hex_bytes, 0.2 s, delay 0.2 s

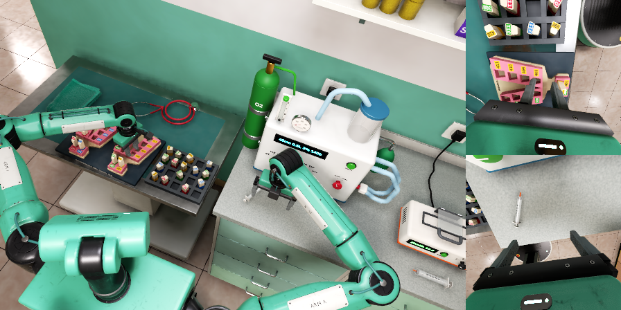R 235 991 543, 0 100 0, 93 0 -37, 110. L -274 1138 809, 0 100 0, -55 0 -84, 33. Camera 1248, 9 81 58, 99 -11 0

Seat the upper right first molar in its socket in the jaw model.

800805801800800800000A3C6EA800805807C10B45
